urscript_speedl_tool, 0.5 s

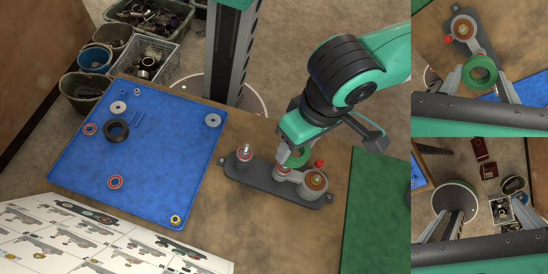R -435 311 689, 0 100 0, -90 0 44, 110. L 190 481 273, 0 100 0, -86 0 -52, 58. Camera 1472, 3 85 52, 100 -4 0

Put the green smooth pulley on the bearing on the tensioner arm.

speedl(in_tool([0.000, 0.001, 0.000, 0.00, 0.00, 0.00]), a=5) # right
rq_move(0) # right
speedl(in_tool([-0.002, 0.003, 0.050, -0.01, -0.02, 0.00]), a=5) # left
rq_move(143) # left
